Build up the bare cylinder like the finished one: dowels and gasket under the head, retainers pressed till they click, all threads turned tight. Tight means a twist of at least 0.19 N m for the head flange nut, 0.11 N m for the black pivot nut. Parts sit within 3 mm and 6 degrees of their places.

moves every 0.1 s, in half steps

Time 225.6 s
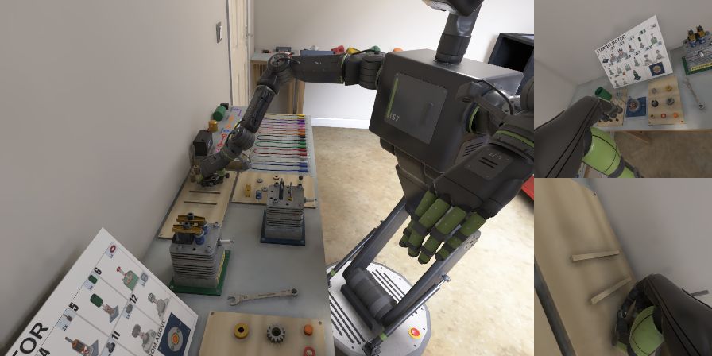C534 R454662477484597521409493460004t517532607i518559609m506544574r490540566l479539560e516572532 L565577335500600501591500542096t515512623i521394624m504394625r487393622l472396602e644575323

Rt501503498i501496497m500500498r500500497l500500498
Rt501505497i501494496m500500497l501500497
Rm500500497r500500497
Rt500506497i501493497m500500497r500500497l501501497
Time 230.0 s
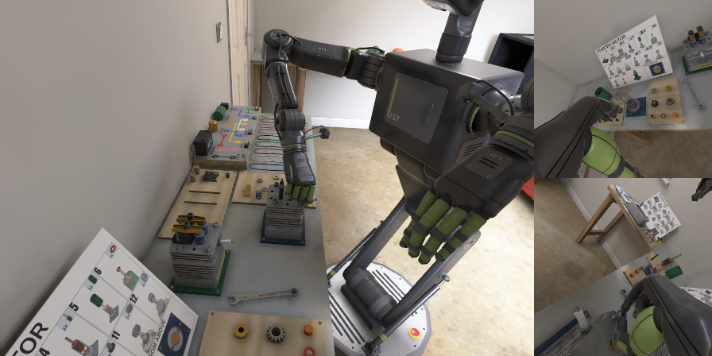C534 R526629414489599488533492406002t518534606i518558608m506544567r490542560l479540553e511550510 L565577334500600501591500542096t515512623i521394624m504394625r487393622l472396602e644575323

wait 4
R500498504
hold
hold
R502498504
hold
R502500504502500500500
R502502504502498500500
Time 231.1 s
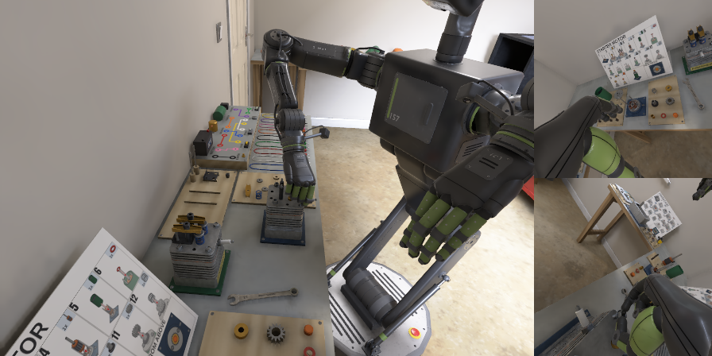C534 R526630415489599488533493406002t518534606i518558608m506544567r490542560l479540553e511550510 L565577334500600501591500542096t515512623i521394624m504394625r487393622l472396602e644575323

R502504504502498500500
R502506504
R502506502
R502506502
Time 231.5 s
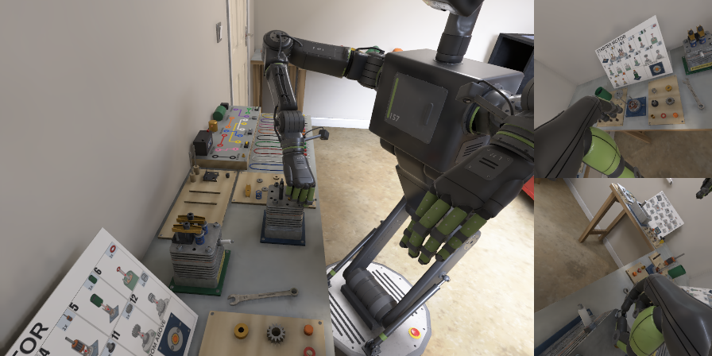C534 R526631415489599489534493406002t518534606i518558608m506544567r490542560l479540553e510550509 L565577334500600501591500542096t515512623i521394624m504394625r487393622l472396602e644575323

R502504502
hold
R500500504i501496498
hold
hold
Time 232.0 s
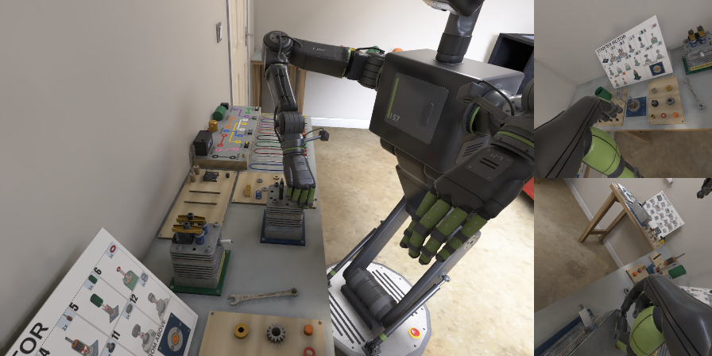C534 R526632415489599489534493406002t518534606i518558608m506544567r490542560l479540553e510551509 L565577334500600501591500542096t515512623i521394624m504394625r487393622l472396602e644575323

R502500506500516500500t500503499i501494497m500500499r500500498e500508502
R502502506500532498500t500504498i501493496m500501498l500501499
R502502506500550498500t500505498r500501497l500501498e497566522
R502502508502568500500i502492496m500501498
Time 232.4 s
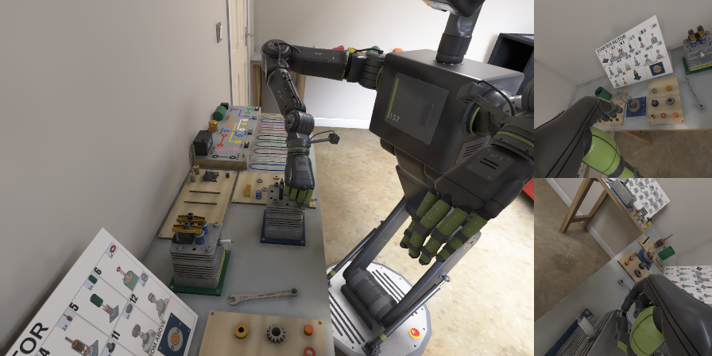C534 R526632415488599493506494400003t517534606i518558608m506545565r490542557l478541552e510557512 L565577334500600501591500542096t515512623i521394624m504394625r487393622l472396602e644575323

R502500508500588502500i502491495m500500498
R502500506498598502500e496558450
R502500506498604502500t501505498m500500499
R504498506498602502500r499500499l500501499
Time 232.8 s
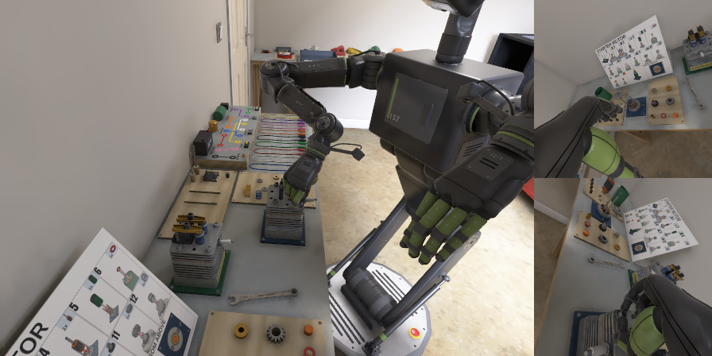C534 R526632415486599503438493422002t517535606i519558608m506545563r490543557l478541551e509570502 L565577334500600501591500542096t515512623i521394624m504394625r487393622l472396602e644575323

R504498506500588502500e505524408
R504498506500570500500t501505498
R504498506500542502500
hold
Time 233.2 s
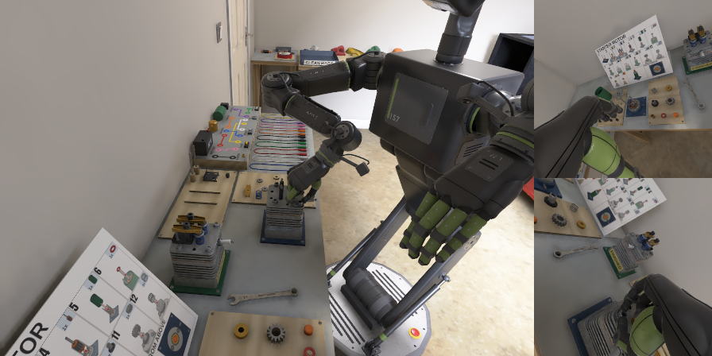C534 R527632416487599508412493454002t517535606i519558608m506545563r489543556l478542551e511575487 L565577334500600501591500542096t515512623i521394624m504394625r487393622l472396602e644575323

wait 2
Rt501504498i501493496
R504498504t500501500i500498499
Rt500499500i500501500
Rt500496500i500503500
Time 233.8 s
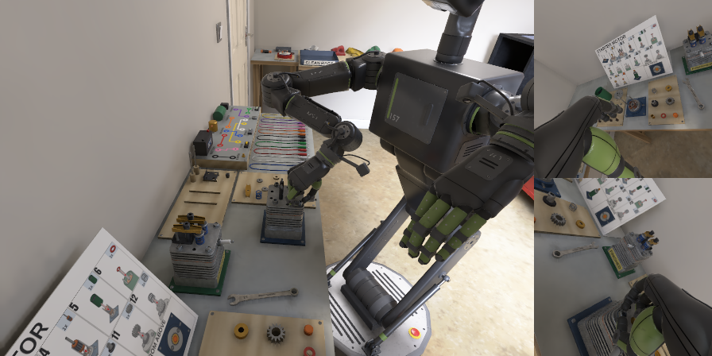C534 R527632416487599508411493454003t517534606i519559608m506545563r489543556l478542551e511575487 L565577334500600501591500542096t515512623i521394624m504394625r487393622l472396602e644575323

R502498504t500495500i500505500
hold
Rt500498500
hold
hold
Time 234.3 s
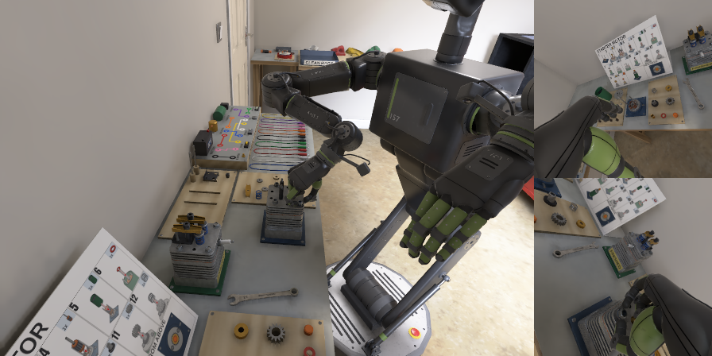C534 R527632416487599508412493454010t517530606i519564608m506545563r489543556l478542551e511575487 L565577334500600501591500542096t515512623i521394624m504394625r487393622l472396602e644575323

hold
R500496502e500492496
R500486502
R502474502
